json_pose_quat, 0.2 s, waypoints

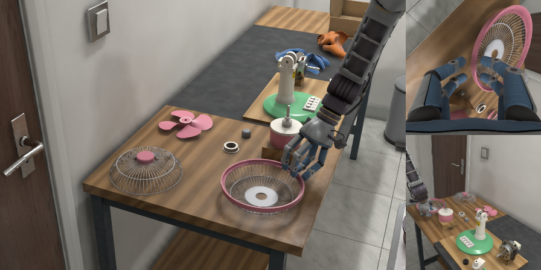R 667 -117 48, 32 42 -85, 52 67 53, 26, tips 18 -21 147, 18 21 146, -18 21 146, -18 -21 146. Camera 444 1005 830, 34 -78 -52, -91 -40 1
{"arm": {"position": [0.667, -0.117, 0.048], "rotation": [0.086, 0.308, 0.911, 0.262], "gripper": 0.026, "thumb": [0.018, -0.021, 0.147], "index": [0.018, 0.021, 0.146], "middle": [-0.018, 0.021, 0.146], "ring": [-0.018, -0.021, 0.146]}}

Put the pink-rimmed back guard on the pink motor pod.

{"arm": {"gripper": 0.004, "thumb": [0.018, -0.009, 0.147], "index": [0.018, 0.010, 0.147], "middle": [-0.018, 0.010, 0.147], "ring": [-0.018, -0.010, 0.147]}}
